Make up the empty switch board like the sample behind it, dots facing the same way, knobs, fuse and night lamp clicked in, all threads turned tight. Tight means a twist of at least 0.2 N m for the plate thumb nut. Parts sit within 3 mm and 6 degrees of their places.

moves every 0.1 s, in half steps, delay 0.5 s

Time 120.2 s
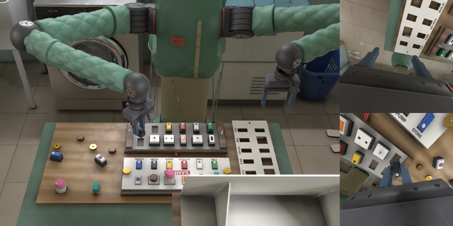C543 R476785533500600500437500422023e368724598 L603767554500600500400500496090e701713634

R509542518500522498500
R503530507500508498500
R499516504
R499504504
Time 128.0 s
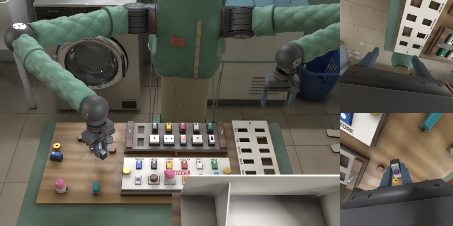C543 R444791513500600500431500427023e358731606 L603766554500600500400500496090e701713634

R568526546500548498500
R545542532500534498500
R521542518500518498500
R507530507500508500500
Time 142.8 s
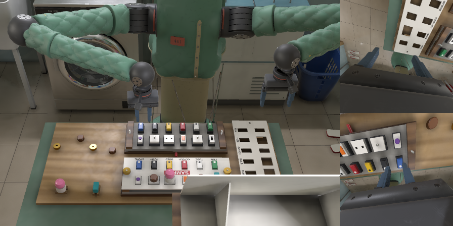C543 R481784547500600500401500484032e367720601 L602768555500600500400500496090e701714634

R603494427500416498520e615522427 L474528529498500500500
R601496427498416498500e614530433 L474528527498500500500
R601498425498416498500e619530438 L472530529
R601498425498416498500e621530445 L472530527498500502500
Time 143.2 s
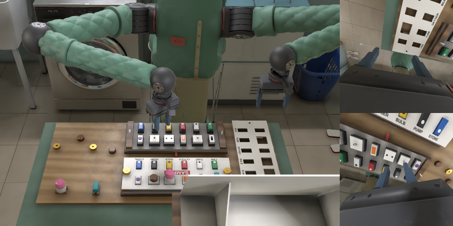C543 R500780533499600501423500436049e385719585 L599772558500600499400500496090e701714633

R599498426500418498500e624532452 L474530525
R601496427500416498500e631532457 L476530526498500500500
R601496427501416496500e638532463 L479528522498500500500
R599496426499418496500 L480524518
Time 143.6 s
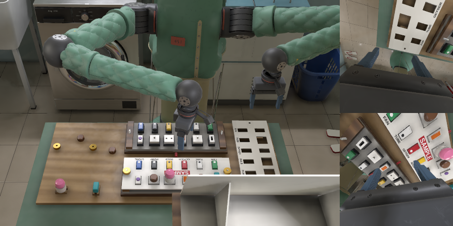C543 R519780519499600502466502406090e407722571 L595778562500600498400500496090e700714632

R601498425499416496500 L482524517498500500500e496516479
R601498425498416498500 L485522515e498526477
R599500424498418498500 L489520514e502528482
R592512431499424496500 L492514511
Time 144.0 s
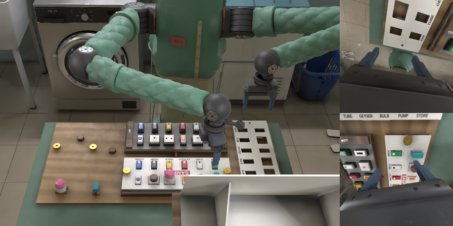C543 R543780501500600503533503406090e432727561 L589786568500600496400500496090e699715629

R582524439499430496500 L492510509
R566542448498440498500 L491506506
R553560460498452498500 L493506503
R532560474498470498500 L495504503
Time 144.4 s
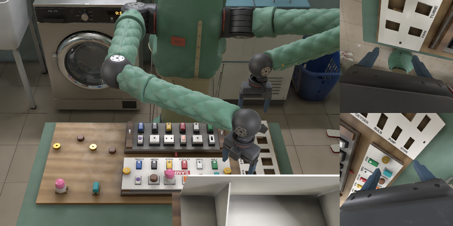C543 R565780486500600504581503441090e461732557 L586791571500600495400500496090e698717626

R513542486496486499500 L498502502
R499518496496494499500
R495504503498498500500
hold
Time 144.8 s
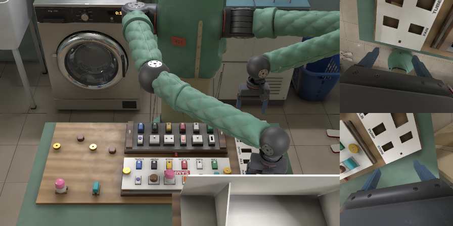C543 R583785472500600506599501488090e492738559 L585794572500600495400500496090e698719624

hold
hold
hold
hold
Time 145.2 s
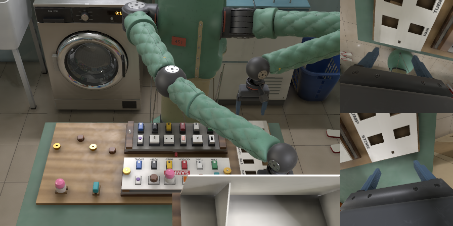C543 R588795468500600505600500503090e503744561 L585796572500600495400500496090e698719624

L493496503
R497496505
hold
hold
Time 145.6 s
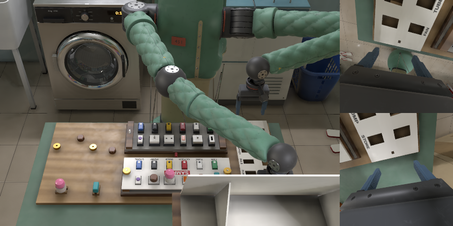C543 R588795468500600505600500503090e503744561 L585796572500600495400500496090e698719624

hold
hold
hold
R494510509 L497508504
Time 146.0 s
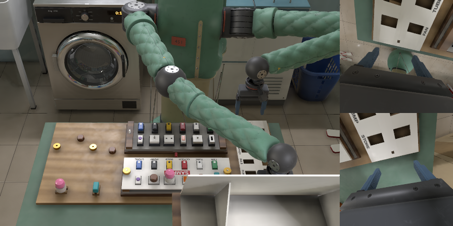C543 R588795468500600505600500503090e503744561 L584795572500600495400500496090e697719623

R491524513 L499520504498502500500
R491534513 L498532500
R494534511 L498534498
R498528510 L499528496
R500518512 L499518496e498508491
R497506514 L499508494e497502493
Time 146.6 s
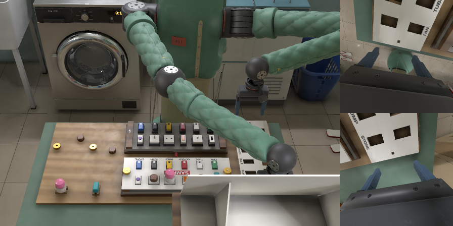C543 R588797469500600505600500503090e502745561 L584797573500600495400500496090e697719623

R495500515 L498500491
R495496515 L498496489
R498498518 L498496487
R502498521502498500500
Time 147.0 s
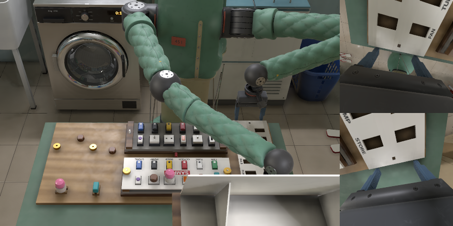C543 R587804470500600505600500503090e498748559 L584804572500600494400500497090e697722622

L501496486
hold
R504498519 L499496485
R504496519 L499494485
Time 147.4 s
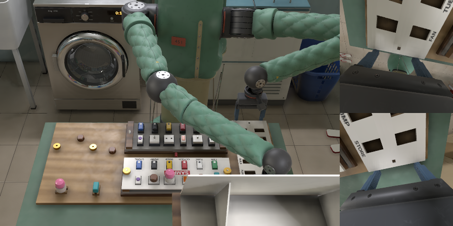C543 R586805471500600504600500502090e495749559 L584805571500600495400500498090e697721621

R504484519 L499482485
R502468519 L499466485
R498440520 L498438487
R491420523506502501500 L498418489494502501500e503478517
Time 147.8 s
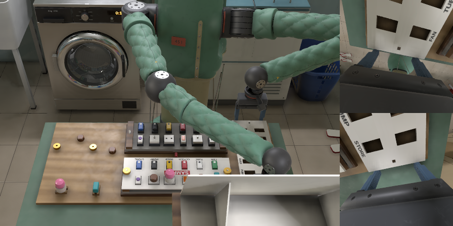C543 R586805471500600503600500502090e494748558 L584805571500600496400500498090e697722620

R474412525506506501500 L500410492496508501500e502476519
R456418528504512499500 L499412494496514501500e502480519
R429438530504520499500 L497434493494520499500
R411462535506526499500 L497460493494526501500
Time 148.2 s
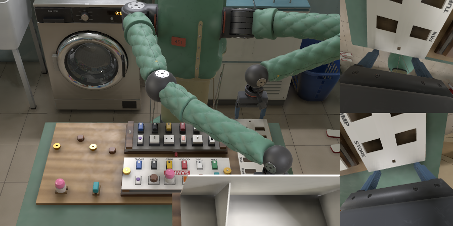C543 R587801471500600503600500502090e494747559 L584801571500600497400500497090e697721621

R400482541507528497500 L497480493496530501500
R401494547507530497500 L497490493496530501500
R398496551505530497500 L494492491495532503500
R399496553505530497500 L492492488495532503500
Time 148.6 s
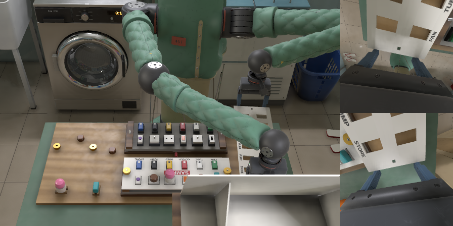C543 R579785472500600502600500495090e488738558 L584785572500600497400500505090e697716625

R403496556505530497500e392504511 L491494486495530503500
R405496558505530497500e395504515 L489494483495532503500
R406496561505530497500e398502520 L488494479495532503500
R408496563505530495500 L484494478497532504500
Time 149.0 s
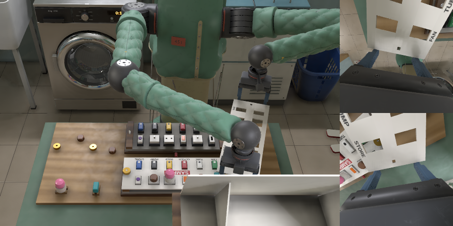C543 R560782476500600503597500476091e462735556 L585782573500600497403501524090e698716627

R409496567505532495500 L480494476497532504500e488498477
R411496568503532496500 L479494473497532505500e484496476
R417496569503532496500 L477494471497532505500
R418496571503532495500 L474494468497532505500
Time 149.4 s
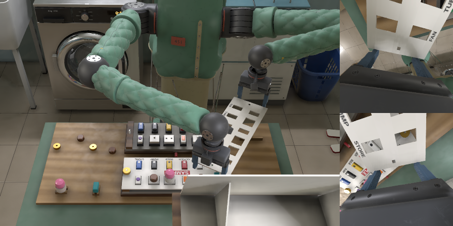C543 R535782485501600502587500451091e436733559 L584782572499600497413501549091e698717626

R420496574503532495500 L470494467497532505500
R424496572501532494500 L466494467497532505500
R428496573501530494500 L464494466499532504500
R427496577501532494500e419506555 L460494463499532504500e467490452
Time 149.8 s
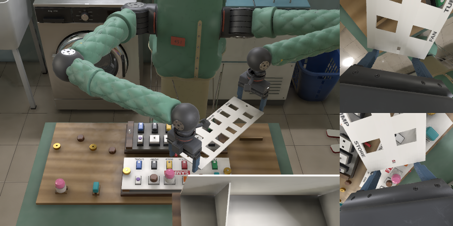C543 R514782495501600502573501432091e412732566 L582782569499600497427501568091e697716624

R434496576501532494500 L457494463499532506500e464488454
R435494579501532494500 L455494462499534506500
R439496577501532496500 L450494463499532506500
R441498578499532496500 L447496461499532504500
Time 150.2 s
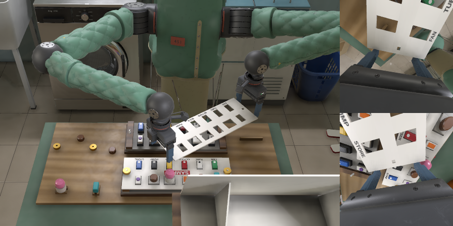C543 R495782508502600502555500417091e392733576 L578782563498600497445501583091e694716619

R445506579499532494500 L442504462499532504500
R452514574499530494500 L442512464501532504500
R463530564501526496500e456520548 L445530468501526506500e455510442
R476542550499520496500e466522536 L454542476501520506500e459514449
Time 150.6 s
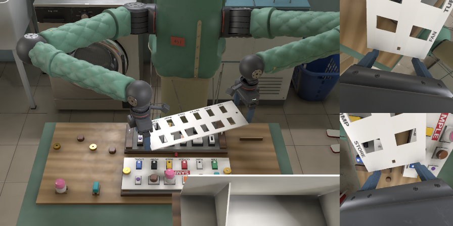C543 R481782520503600502537501407091e374732589 L573782557497600498463501593091e688713612

R493538533499512496500 L466538485501514506500
R504526521499506496500 L475524493501508504500
R512510511499502496500 L482510498
R515500507
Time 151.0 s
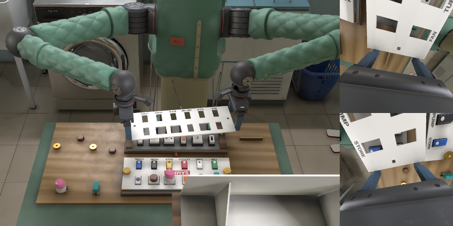C543 R465785536503600501512500401091e359735604 L564784548497600499488501599091e680713602

hold
hold
hold
hold
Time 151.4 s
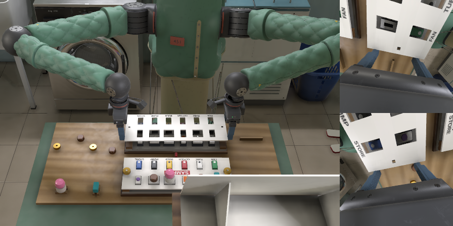C543 R460792541503600501503501400091e353738611 L560792545497600499497501600091e676715596

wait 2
R518500502 L487500503
R518504500 L489504504
R518506500 L489506504
R518506502 L487506503
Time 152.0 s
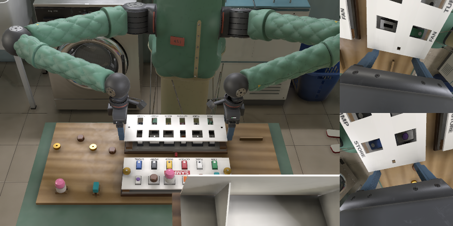C543 R460792542503600501503501400091e353738611 L560792545497600499497501600091e675715595

R516506501 L487506503
R516506503 L487506503
R516504503 L487504503
R516504503 L487504503
hold
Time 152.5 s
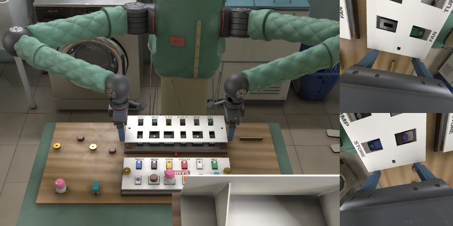C543 R460793541503600501503501400091e353739610 L560793545497600499497501600091e676716595

R516498503
hold
hold
hold
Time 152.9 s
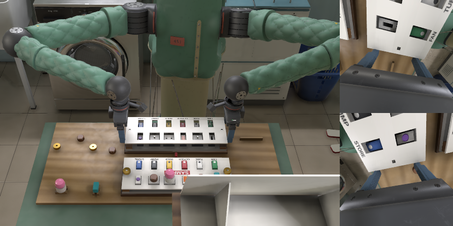C543 R460796541503600501503501400091e353740610 L560795545497600499497501600091e676717595

R516498501 L485498503
R516500501 L485500503
R516504503 L485504503
R518506504 L487506503
R518506504 L487508503
R516506501 L485508503
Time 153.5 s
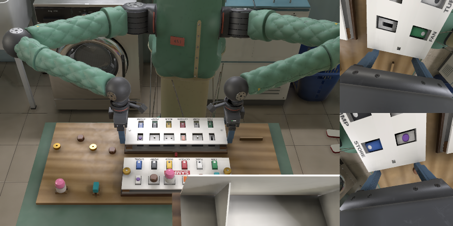C543 R460796541503600501503501400091e353740610 L560796545497600499497501600091e676717595

R516506501 L485506503
R516506503 L485506503
hold
hold
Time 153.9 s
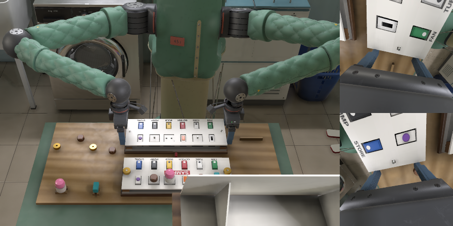C543 R460798541503600501503501400091e353741610 L560797545497600499497501600091e676718594

hold
R504498503 L495496503e500502498
R491496502 L504494503
R487496502 L505494503
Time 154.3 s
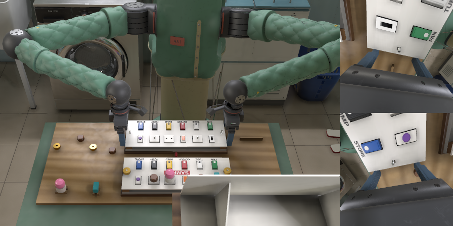C543 R460800541503600501503501400091e353742610 L560800545497600499497501600091e676719594

hold
hold
hold
hold
hold
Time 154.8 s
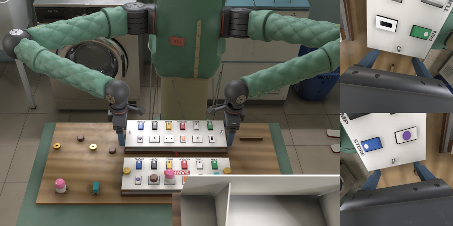C543 R459800541504600500503500400090e352742611 L561800545496600499497500600090e676718594

R504496503 L504496501
L506496501
hold
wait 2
R502478502e506492493 L500480502
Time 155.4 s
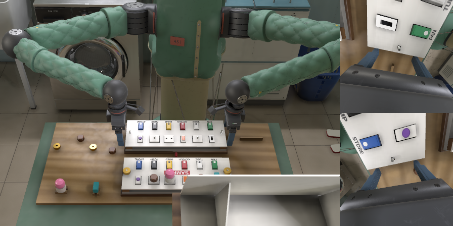C543 R459800541505600500504500400090e351743612 L561799545495600500497500600090e677719595

R498460500e505484495 L502458502500498500500
R485444493e502476502 L507426504500490502500
R468444487500500502500e499486506 L515404505500482502500
R440460476499500504500e491498514 L529390508500464500500
R414484460499500504460e483506523 L541388508500446500500
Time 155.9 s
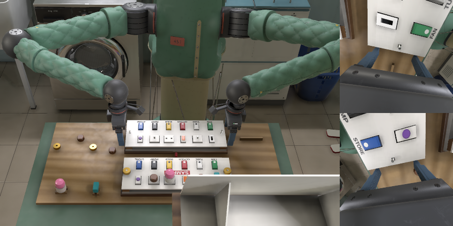C543 R459800541505600500504500400090e352743612 L561799545495600500497500600090e677719596

R403514456501500504460e483516521 L555412511502430500500
R411530457499500506460e489518514 L563440513502422500460
R435532468499500506471 L569468512504416501460
R461522482 L569488512504416501460e534506546
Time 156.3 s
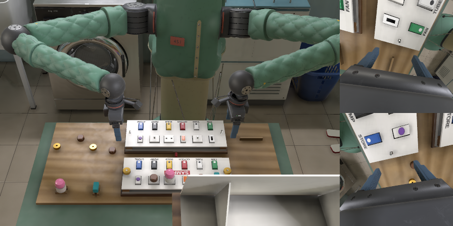C543 R457792540505600500503500400090e351738614 L562789545494600499492500600090e679714600

R483512493 L571498514502416500476e530508543
L569498514502416500500e530510543
R502498502 L569498514502416500500e529514540
L567498514504416499500e527514538
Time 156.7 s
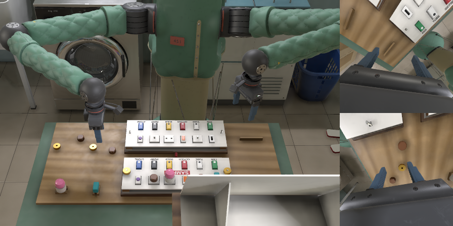C543 R438792531502600500504500400050e347740620 L573768547495600497446500584084e686708612

L569498514504414499500e527518538
L567498514504416499500e527520538
L567498514502416498500e523520535
L567498514502416498500e521520535
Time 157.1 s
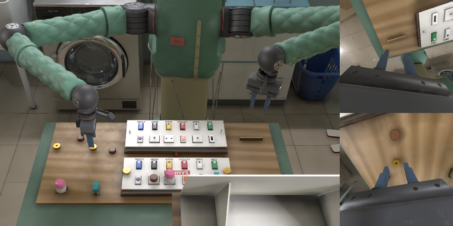C543 R432795528500600500504500400040e346742621 L587767549496600496408498539038e694710623

L558496514504426499500e518518530
L549496512504438501500e512518521
L533498509502456498500e508510512
L521498506500472498500
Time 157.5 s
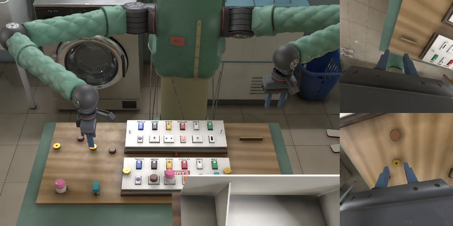C543 R432796528500600500504500400040e346742621 L600767551498600497401497487038e701714633

L507496504500488498500
L502496502500496500500
hold
hold
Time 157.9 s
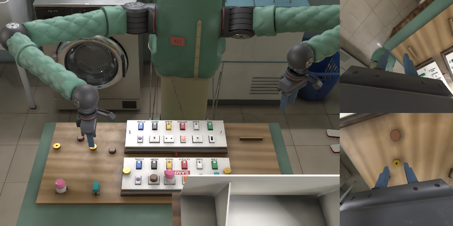C543 R432795528500600500504500400040e346742621 L614767554499600499427499432038e706719642

hold
hold
L497496504
hold
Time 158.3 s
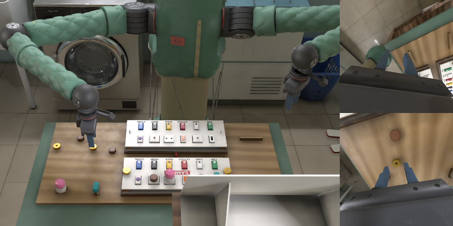C543 R432796528500600500504500400040e346742621 L617767555500600500437500423038e707721643

hold
L498498502
hold
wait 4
R498508502
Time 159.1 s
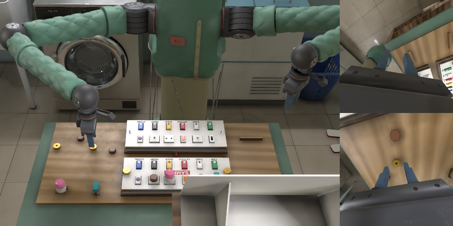C543 R432796528500600500504500400040e346742621 L616767555500600500436500423038e707721643

R495522503
R495536503
R498540502
R500532502
R502522502
hold
R500500502
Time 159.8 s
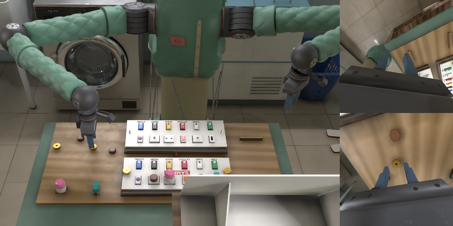C543 R432798528500600500504500400040e346743621 L616767555500600500436500423038e707721643

hold
R500498502500500500476
R500498502
hold
